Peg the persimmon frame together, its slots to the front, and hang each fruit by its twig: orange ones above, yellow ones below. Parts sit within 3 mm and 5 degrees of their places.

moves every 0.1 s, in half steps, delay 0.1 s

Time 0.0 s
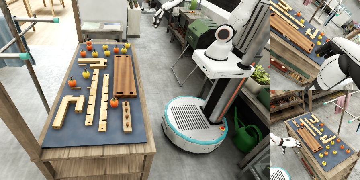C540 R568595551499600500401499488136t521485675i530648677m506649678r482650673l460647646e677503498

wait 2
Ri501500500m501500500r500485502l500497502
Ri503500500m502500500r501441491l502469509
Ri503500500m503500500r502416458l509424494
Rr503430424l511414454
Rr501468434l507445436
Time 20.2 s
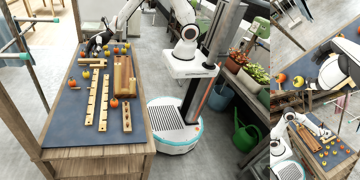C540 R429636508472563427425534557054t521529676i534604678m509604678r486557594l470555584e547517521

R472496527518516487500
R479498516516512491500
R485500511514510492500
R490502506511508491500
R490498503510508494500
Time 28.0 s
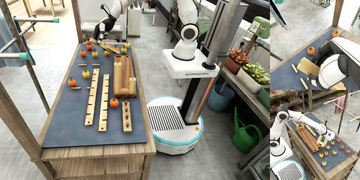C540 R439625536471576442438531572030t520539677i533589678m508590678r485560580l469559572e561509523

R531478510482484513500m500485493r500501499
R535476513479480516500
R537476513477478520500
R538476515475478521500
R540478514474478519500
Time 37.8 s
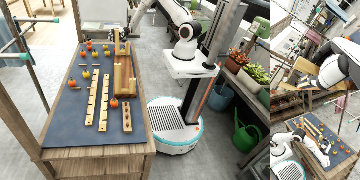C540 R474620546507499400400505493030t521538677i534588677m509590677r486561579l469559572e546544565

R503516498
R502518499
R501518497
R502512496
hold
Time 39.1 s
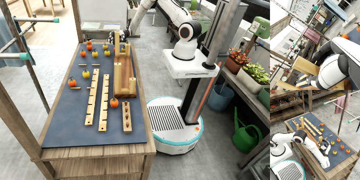C540 R475625546507499400400505493036t521535677i534592678m509593677r486561579l469559572e545547567

Rt500492499i500512500m500511500r500498505l500498505
Rt500495499r500497509l501498508
Rt500499500r500499506l501499506
Rr500500505l500500504
Rr500500503l500500502
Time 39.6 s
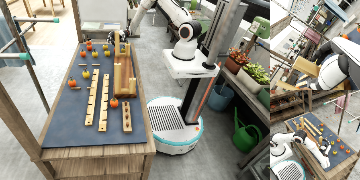C540 R475625546507499400400505493054t521528676i534603678m509604677r486558589l469556581e545547567

R501498511r500500503l500500502
R500496532r500500503l501500502
R490492547502498499500r500500502l501500502
R477488545504496495500r500499502l501499501
R455480526511494491500l501499501
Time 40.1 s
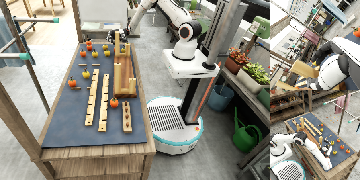C540 R472624555508500400401506492054t521528676i534604678m509604677r486558593l470556584e545551569

R434476496518492487500
R419470467523490487500
R417464443529488490500
R432464421535490496500
R457468405535494505500
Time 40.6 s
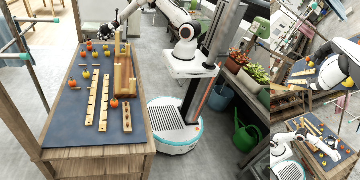C540 R453617545520522404403518484054t521528676i534604678m509604677r486557594l470555585e539545558

R483472393533498514500
R504476385531498519500
R520480385531498522500
R528484387531498522500
R537486391530500520500
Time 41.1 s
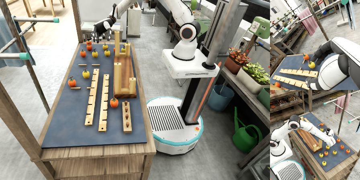C540 R453614516516551416401506485054t521528676i534604678m509604677r486557594l470555585e547522537

R545490392529502518500
R547494393525504516500
R541500394519508512500
R535502395514512508500
R534504393509514504500
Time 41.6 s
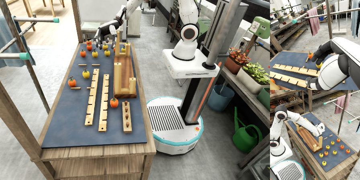C540 R463614487503569428400496492054t521528676i534604678m509604677r486557594l470555585e567506518

R532506399504510500500
R533506408503504494500
R529504426502498492500
R523502448500494491500
R514500472
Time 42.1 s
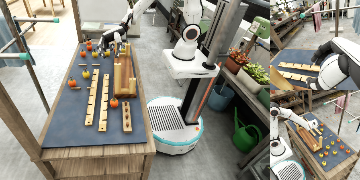C540 R471616465504571430400501495054t521528676i534604678m509604677r486557594l470555585e575503510

R506498490498498497500
hold
R499498503
hold
hold
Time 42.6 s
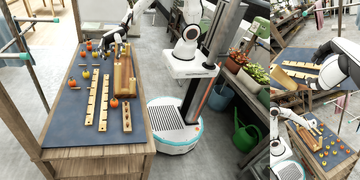C540 R472616464506570429400502494054t521528676i534604678m509604677r486557594l470555585e575503510

hold
R501498502
R499498503
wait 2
R503498501
Ri500501500m500500501
Rt500496501i499507502m499495498
Rt500482502i496518503m498476482
Rt501472502i494532501m499460453
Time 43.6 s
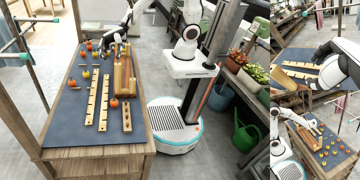C540 R472616464506570429400502494059t521523678i532612680m508595672r486557594l470555585e575503510

Rt501463498i491535497m500467441
Ri492524496m502485451
Rt500485497i495512497m501496479
Ri498503499m501499492
Rm500500496
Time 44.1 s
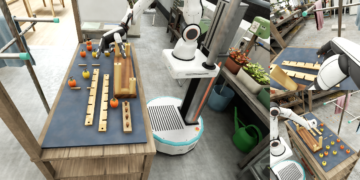C540 R472616464506570429400502494097t522485675i522647677m509561610r486557594l470555585e575503510

hold
Rt500505501i499500500
R497496490503498498500t499511501i499494501
R489492476506496494500t500515501i500489502
R481486458510494490500t500513500i500489501
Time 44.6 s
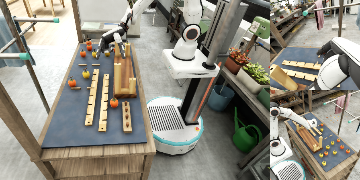C540 R471615461509572431400505492084t521496677i521641678m509562606r486557594l470555585e575503509

R476482445513492486500t500512500i500488500
R471478436514490485500t500513500i500489500
R469480433516488484500t500515500i500488500
R467476425518488483500t500513500i500488500
R464476419519488480500t500510496i500488500
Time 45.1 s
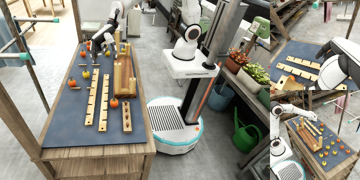C540 R464611444527578444404522484054t521517677i521622678m509562606r486557594l470555585e567506503

R462476416520488479500t500508492i500488495
R462478413520488479500t501509484i500488487
R468486408521488484500t501507485i501490484
R475500404522488490500t500503491i500496491
R490520405521492500500t500502496i500500499
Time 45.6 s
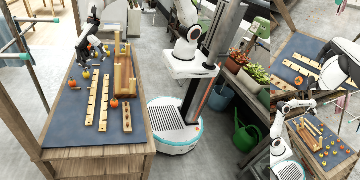C540 R456607420547581465412543480031t523530659i522604663m509562606r486557594l470555585e548518489

R506540409519498510500t499501498i500499496
R523556418516500521500t500501499
R529562426515500526500
R531566429513502527500
R531568432513502527500
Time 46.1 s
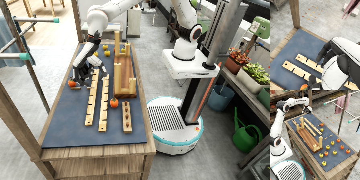C540 R459623398534592480406531486030t522531658i523603659m509562606r486557594l470555585e550522475

R534570430515502526500
R534570430515502526500
R532570431513502527500
R533572428513502527500
R530568435514500524500
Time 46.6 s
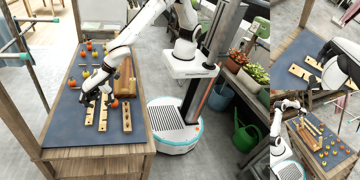C540 R466644379511599493401510492030t522531658i523603659m509562606r486557594l470555585e553530459

R528566445512500521500
R520558463509502516500
R512546481
R504528495500500504500
R502510503
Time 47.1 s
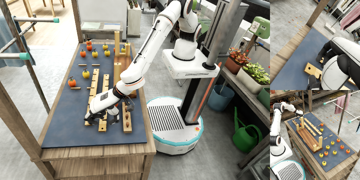C540 R470658370499600500400499493030t522531658i523603659m509562606r486557594l470555585e555540448

hold
hold
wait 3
R502496503
hold
hold
